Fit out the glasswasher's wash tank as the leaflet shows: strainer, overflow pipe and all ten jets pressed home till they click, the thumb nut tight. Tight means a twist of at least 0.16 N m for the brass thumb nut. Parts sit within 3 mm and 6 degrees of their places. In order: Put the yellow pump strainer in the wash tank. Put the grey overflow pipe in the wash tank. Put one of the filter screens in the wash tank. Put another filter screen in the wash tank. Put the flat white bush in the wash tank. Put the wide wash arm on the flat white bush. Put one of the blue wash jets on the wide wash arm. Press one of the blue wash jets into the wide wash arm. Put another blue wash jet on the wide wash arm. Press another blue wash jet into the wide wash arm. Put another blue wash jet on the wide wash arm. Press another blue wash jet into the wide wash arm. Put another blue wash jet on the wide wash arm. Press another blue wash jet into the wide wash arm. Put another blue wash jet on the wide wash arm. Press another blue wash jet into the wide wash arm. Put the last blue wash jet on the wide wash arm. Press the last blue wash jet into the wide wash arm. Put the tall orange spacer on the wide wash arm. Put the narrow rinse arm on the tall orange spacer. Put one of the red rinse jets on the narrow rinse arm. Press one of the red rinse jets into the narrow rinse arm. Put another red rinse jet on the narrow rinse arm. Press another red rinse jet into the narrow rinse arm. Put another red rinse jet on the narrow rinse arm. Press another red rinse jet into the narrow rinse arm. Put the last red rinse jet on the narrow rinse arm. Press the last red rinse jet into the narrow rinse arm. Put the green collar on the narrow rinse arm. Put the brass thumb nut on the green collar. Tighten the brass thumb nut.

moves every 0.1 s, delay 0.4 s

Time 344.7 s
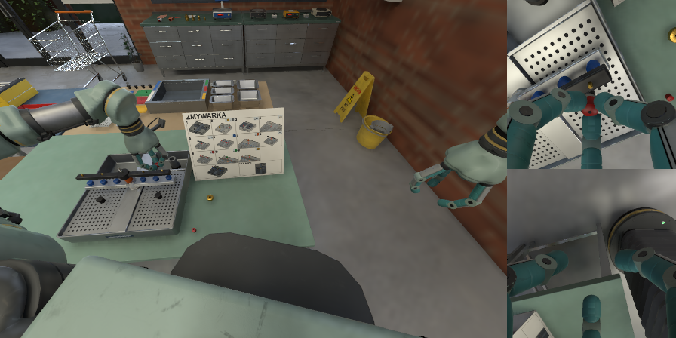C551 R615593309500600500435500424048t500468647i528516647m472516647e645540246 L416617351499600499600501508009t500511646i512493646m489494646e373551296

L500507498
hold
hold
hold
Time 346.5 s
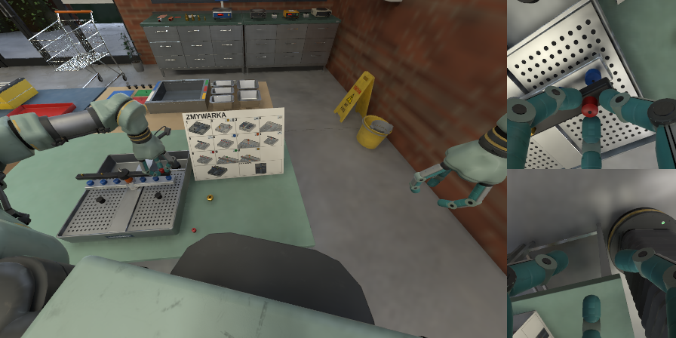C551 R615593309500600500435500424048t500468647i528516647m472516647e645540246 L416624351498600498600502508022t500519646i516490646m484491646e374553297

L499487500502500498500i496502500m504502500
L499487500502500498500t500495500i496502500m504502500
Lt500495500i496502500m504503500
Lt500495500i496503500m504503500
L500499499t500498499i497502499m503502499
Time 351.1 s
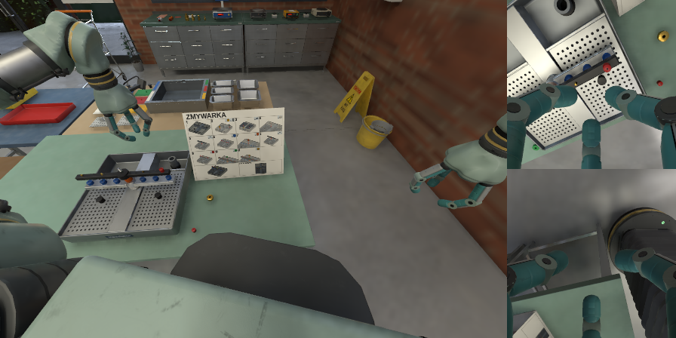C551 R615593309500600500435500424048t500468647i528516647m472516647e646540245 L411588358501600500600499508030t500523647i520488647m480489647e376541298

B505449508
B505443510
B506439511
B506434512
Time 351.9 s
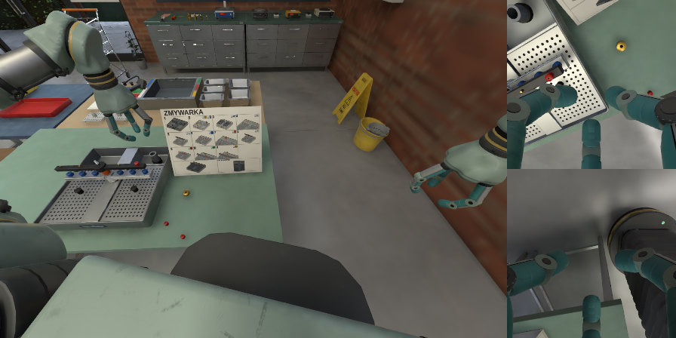C551 R615593309500600500434500424048t500468647i528516647m472516647e646540246 L410587358500600500600500508030t500523647i520488647m480489647e376541298

B507427513
B507429512
B507432511
B507436511
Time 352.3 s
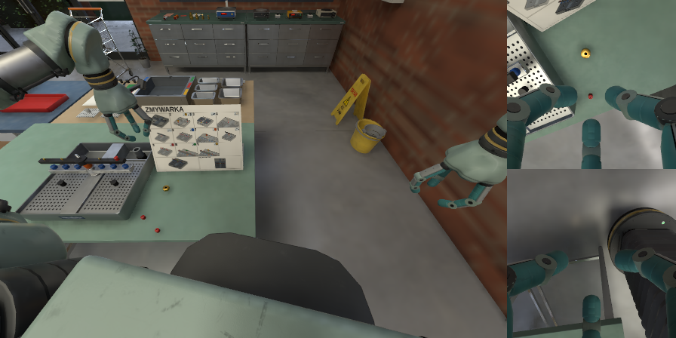C551 R615593309500600500435500424048t500468647i528516647m472516647e641540245 L410587358500600500600500508030t500523647i520488647m480489647e371541299

B506440511
B505446510
B504452508
B504459507
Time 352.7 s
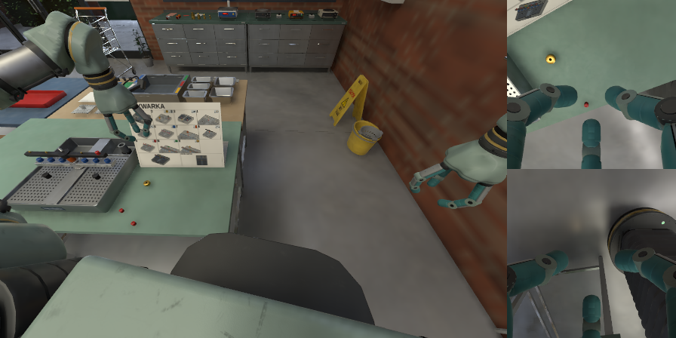C551 R615593309499600500435500424048t500468647i528516647m472516647e641540246 L410587358500600500600500508030t500523647i520488647m480489647e371541299

B503466506
B502475505
B501483503
hold
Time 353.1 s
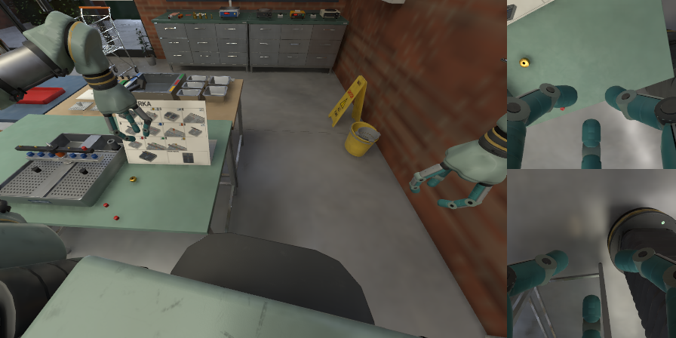C551 R614593309499600500434500424048t500468647i528516647m472516647e644540246 L410587358500600500600500508030t500523647i520488647m480489647e374541298

B503498500
B507501501
B513500502
B518500503
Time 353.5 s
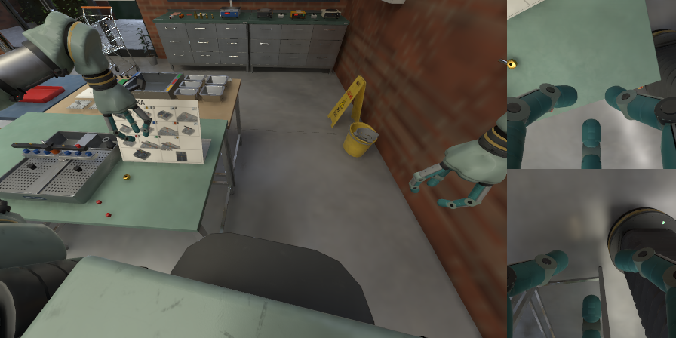C551 R614593309499600500435500424048t500468647i528516647m472516647e644540246 L409587358500600500600500508030t500523647i520488647m480489647e373541298

B525500503
B530500504
B536500505
B540500506
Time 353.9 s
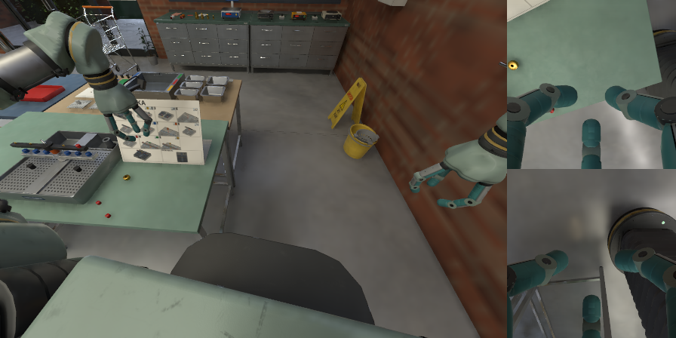C551 R615593310500600500435500424048t500468647i528516647m472516647e646540247 L411587359501600500600499508030t500523647i520488647m480489647e376541299

B545500507
B549500508
B553500508
B556500508
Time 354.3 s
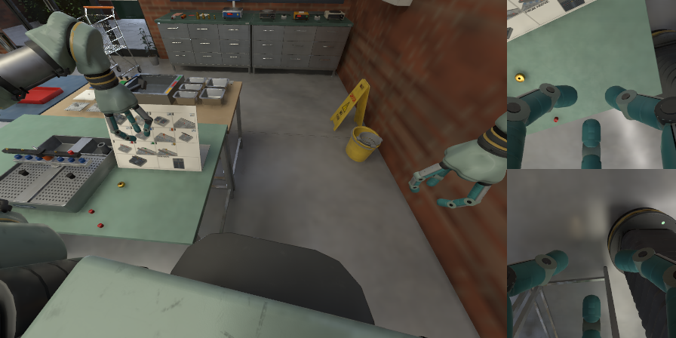C551 R615593310500600500435500424048t500468647i528516647m472516647e645540247 L410587359500600500600500508030t500523647i520488647m480489647e375541299

B558500508
B560500509
B561500509
B562501510
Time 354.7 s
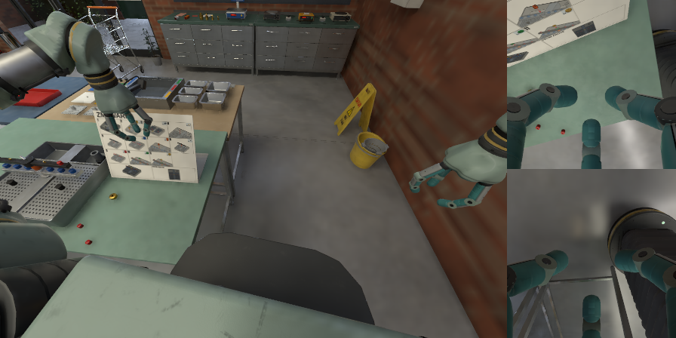C551 R615593310500600500434500424048t500468647i528516647m472516647e645540243 L410587358500600500600500508030t500523647i520488647m480489647e375541296

B561501509
B561500509
B560500509
B558500509
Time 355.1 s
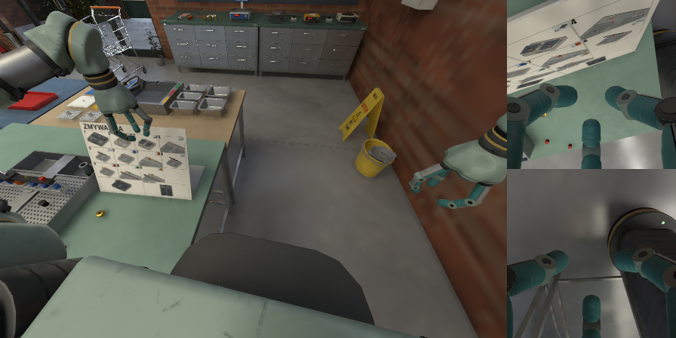C551 R615593309500600500434500424048t500468647i528516647m472516647e645540246 L410587358500600500600500508030t500523647i520488647m480489647e375541298

B555500508
B553500508
B550500508
B545500507
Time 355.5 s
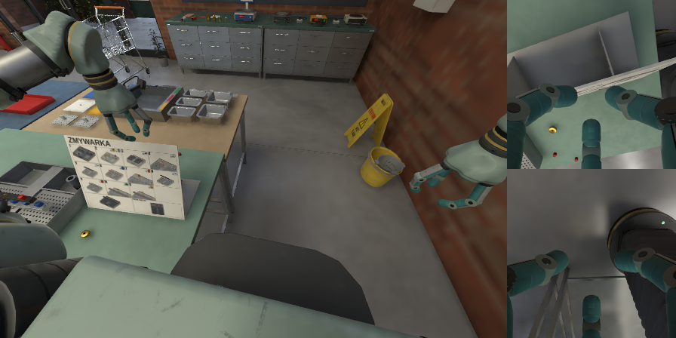C551 R615593309500600500434500424048t500468647i528516647m472516647e645540245 L410587358500600500600500508030t500523647i520488647m480489647e375541297

B540500506
B535500505
B531500504
B525500504
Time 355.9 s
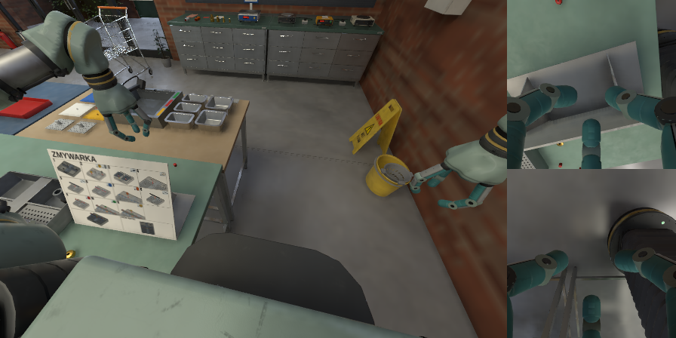C551 R615593309500600500435500424048t500468647i528516647m472516647e645540242 L410587357500600500600500508030t500523647i520488647m480489647e374541295

B519500503
B513500502
hold
hold
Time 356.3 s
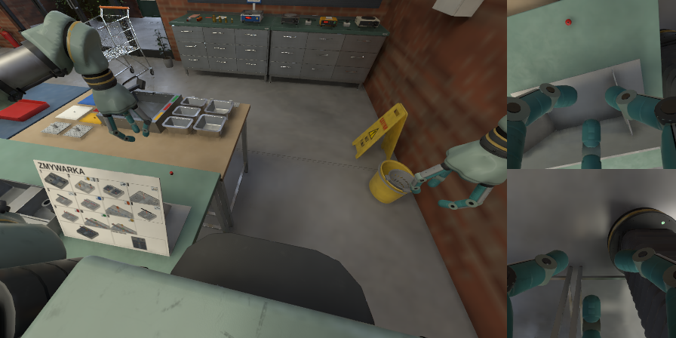C551 R615593309500600500435500424048t500468647i528516647m472516647e645540244 L410587357500600500600500508030t500523647i520488647m480489647e374541297

hold
hold
hold
hold
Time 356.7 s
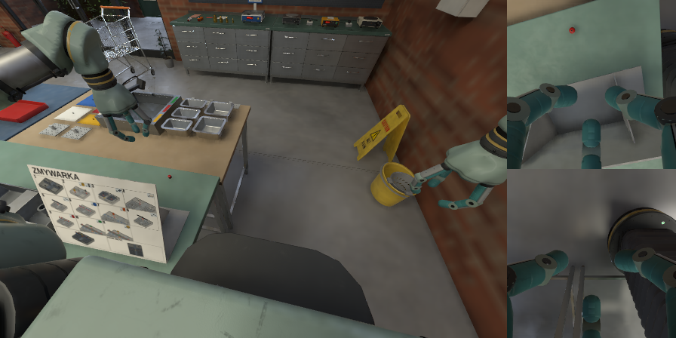C551 R615593309500600500435500424048t500468647i528516647m472516647e645540244 L410587357500600500600500508030t500523647i520488647m480489647e374541297

L499508503500501500500
R500499499 L498517503500502500500
L496531505500504500500
L495543507500506500500
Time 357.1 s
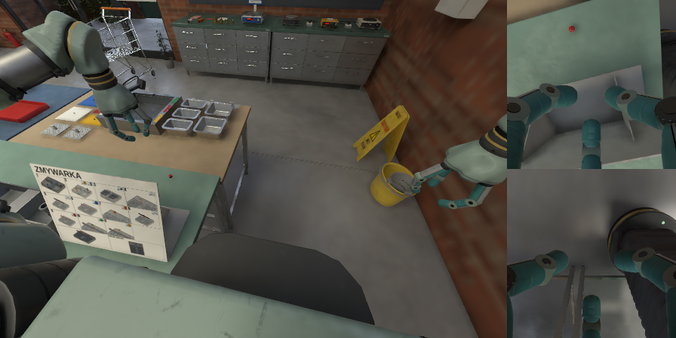C551 R615593310500600500435500424048t500468647i528516647m472516647e645540246 L410587358500600500600500508030t500523647i520488647m480489647e375541298

L493555511500507500500
L493563513500508500500
L492568515501509500500
L492569515501509500500
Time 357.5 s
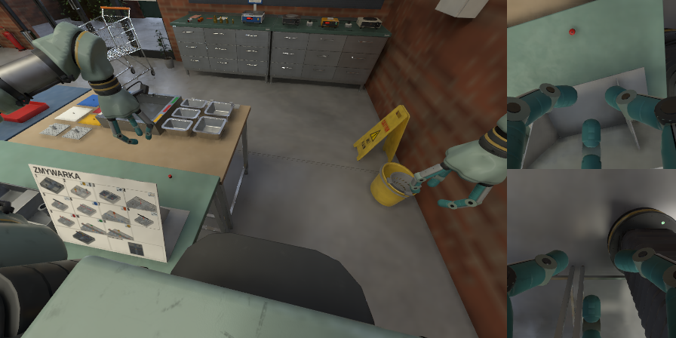C551 R615593309500600500435500424048t500468647i528516647m472516647e645540245 L409594360500600500600500505030t500523647i520488647m480489647e375543298

L492570514501509500500
L492569514501509500500
L493567513501509500500
L493562512501508500500
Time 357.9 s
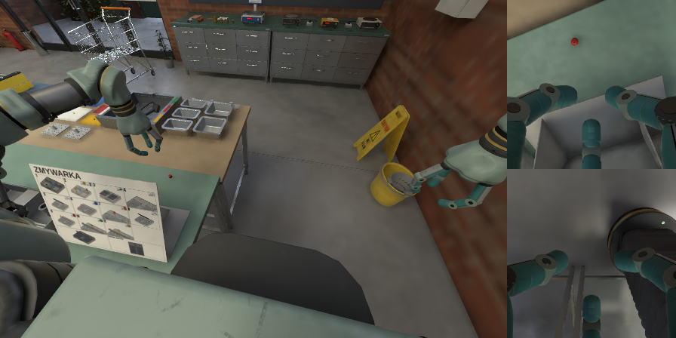C551 R615593309500600500435500424048t500468647i528516647m472516647e645540245 L407614364500600499600500496030t500523647i520488647m480489647e376551301

L494554511501507500500
L495545509501506500500
L496534506
L497524504500503500500
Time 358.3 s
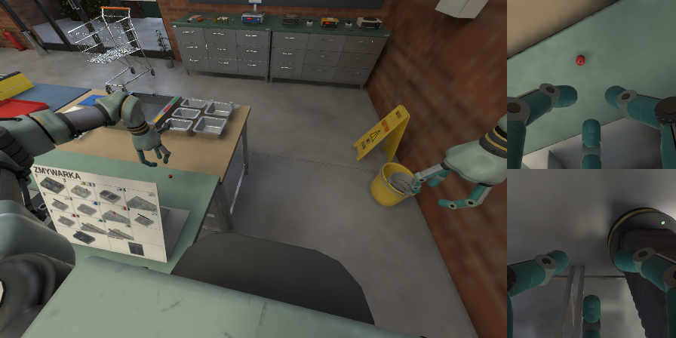C551 R615593309500600500435500424048t500468647i528516647m472516647e645540245 L405635369500600499599500487030t500523647i520488647m480489647e380559305

hold
hold
L500501499
hold
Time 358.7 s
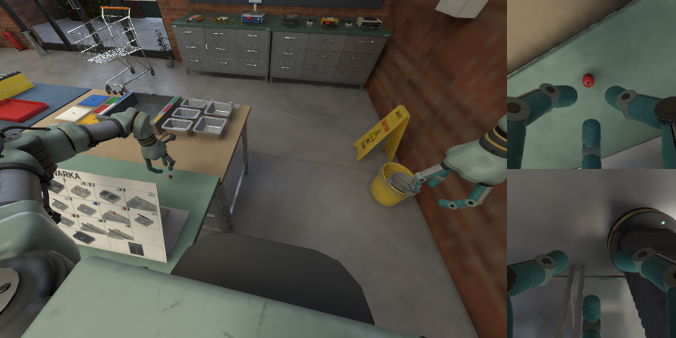C551 R615593309500600500435500424048t500468647i528516647m472516647e645540245 L403648371500600499598500482030t500523647i520488647m480489647e383565308

hold
hold
L499503498501500500500
L498509497
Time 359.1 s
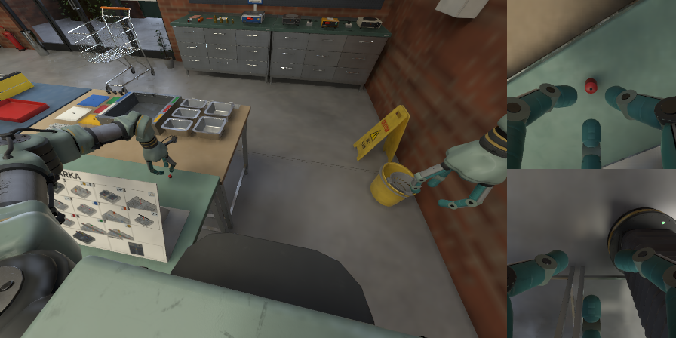C551 R615593309500600500434500424048t500468647i528516647m472516647e645540245 L403650372500600499598500481030t500523647i520488647m480489647e384566309

L498517497
L498522497
L499523498
L500521499
L500516499
L500511499t500495500i496502500m503502500
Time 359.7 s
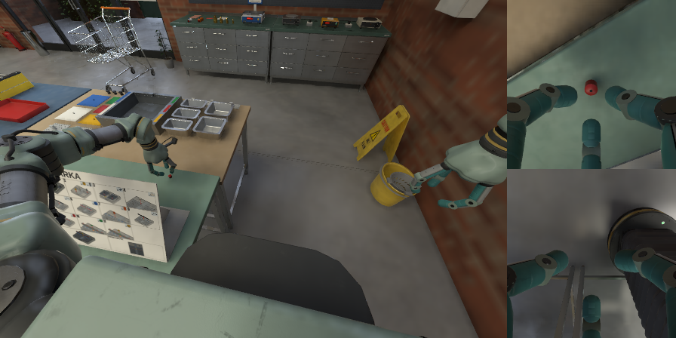C551 R615593309500600500435500424048t500468647i528516647m472516647e645540245 L403653371500600500598500481030t500523647i520488647m480489647e384568308

L500507498t500494500m504503500
L500505498t500494500i496503500
Lt500494500i495503500m504503500
Lt500494500i495503500m505502500
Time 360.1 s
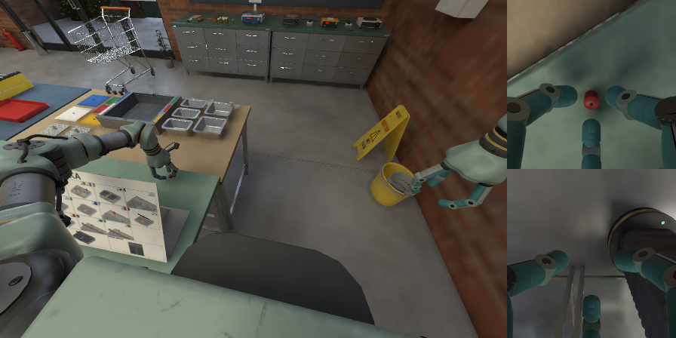C551 R615593309500600500435500424048t500468647i528516647m472516647e645540245 L403659371500600500598500481030t500523647i520488647m480489647e385571309

Lt500494500m505502500
Lt500494500i495503500m505502500
Lt500498499i497502499m503502499
Lt500494496i491505495m508505495
